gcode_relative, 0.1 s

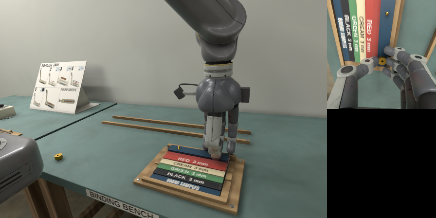R 351 -437 56, 0 0 -100, 100 -5 0, 16, tips 0 -18 175, 30 14 176, 0 21 178, -30 14 176. Base. Camera -72 -487 302, 87 38 -31, 38 -92 -8

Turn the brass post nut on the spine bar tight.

G91 G1 X0.4 Y0.6 Z-0.3 A0.0 B0.0 C-11.6 S0.9
